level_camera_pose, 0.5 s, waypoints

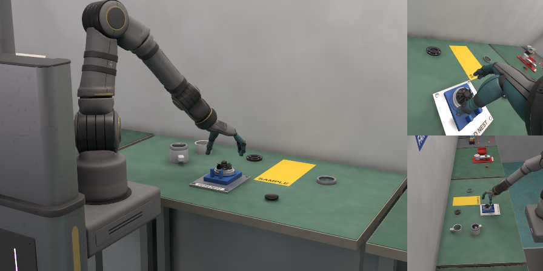R 58 510 1659, 0 95 30, 100 0 1, 80, tips 13 -7 104, 20 84 105, 5 87 105. Base. Camera 598, 0 27 96, 100 0 0
R515627665500595530600500501080t500500500i500500500m500500500 B500500500

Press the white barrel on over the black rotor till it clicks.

R513617672502593538595487527074t500503500i500499500m500497500
